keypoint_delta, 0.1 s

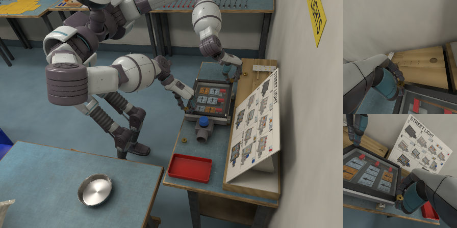R -29 850 870, -2 100 -1, 87 1 -49, 15, tips 22 40 153, 33 75 154, 8 75 154. L 224 849 1060, 0 100 -2, -92 -1 -38, 14, tips 21 -39 152, 34 -74 155, 8 -73 154. Base. Camera 1769, -8 71 70, 99 12 0

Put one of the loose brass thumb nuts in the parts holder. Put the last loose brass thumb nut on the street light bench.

R499497495511499488492499519t499523492i498492497m500490496 L500497496518501504481500507t504479493i497514495m500506498 B500500500
